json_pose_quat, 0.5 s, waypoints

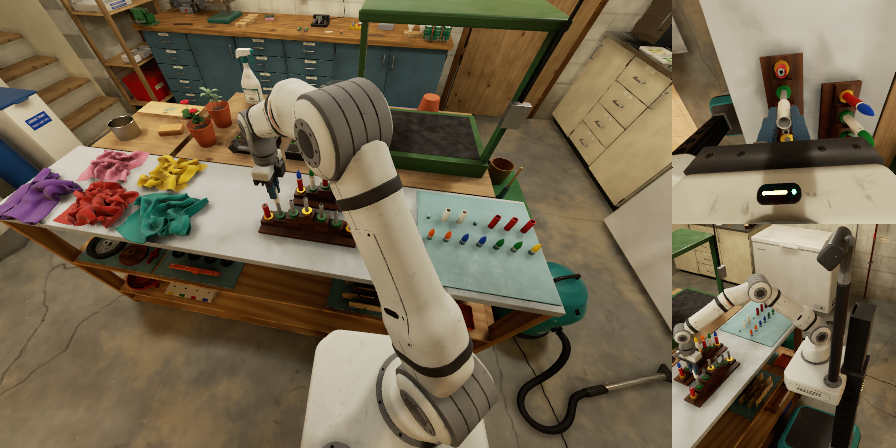R 524 409 167, 0 0 -100, 100 -7 -1, 18. Base. Camera -1 159 707, 61 7 -79, 11 -99 0
{"arm": {"position": [0.524, 0.409, 0.167], "rotation": [0.003, -0.733, -0.681, 0.001], "gripper": 0.018}, "base": [0.000, 0.000, 0.000]}

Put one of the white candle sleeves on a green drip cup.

{"arm": {"position": [0.523, 0.409, 0.113], "rotation": [0.000, -0.732, -0.681, -0.001], "gripper": 0.000}}
